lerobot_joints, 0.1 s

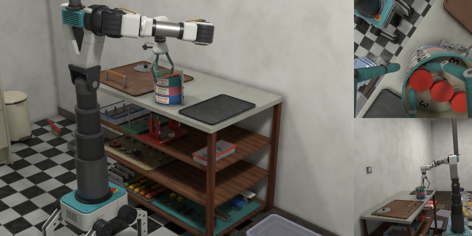R joints 80 45 -94 133 77 -86 88, 418 -102 143, 0 1 -100, 100 3 0, 56, tips 0 -34 199, 30 17 199, -30 16 199. Torso joints 429. Base. Camera -1442 -1841 995, 69 61 -39, 66 -75 0
{"j1.pos": 80.2, "j2.pos": 45.1, "j3.pos": -94.4, "j4.pos": 133.3, "j5.pos": 76.7, "j6.pos": -86.5, "j7.pos": 87.5, "grip.pos": 32, "thumb_x.pos": 0.0, "thumb_y.pos": -34.3, "thumb_z.pos": 198.8, "index_x.pos": 29.7, "index_y.pos": 16.8, "index_z.pos": 199.2, "middle_x.pos": -29.8, "middle_y.pos": 16.5, "middle_z.pos": 199.1, "t1.pos": 429.2, "forward.pos": 0.0, "left.pos": 0.0, "turn_left.pos": 0.0}

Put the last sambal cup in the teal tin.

{"j1.pos": 80.2, "j2.pos": 45.0, "j3.pos": -94.4, "j4.pos": 133.4, "j5.pos": 76.6, "j6.pos": -86.5, "j7.pos": 87.7, "grip.pos": 34, "thumb_x.pos": 0.0, "thumb_y.pos": -34.6, "thumb_z.pos": 198.8, "index_x.pos": 31.1, "index_y.pos": 17.8, "index_z.pos": 199.1, "middle_x.pos": -31.4, "middle_y.pos": 17.6, "middle_z.pos": 199.1, "t1.pos": 429.2, "forward.pos": 0.0, "left.pos": 0.0, "turn_left.pos": 0.0}
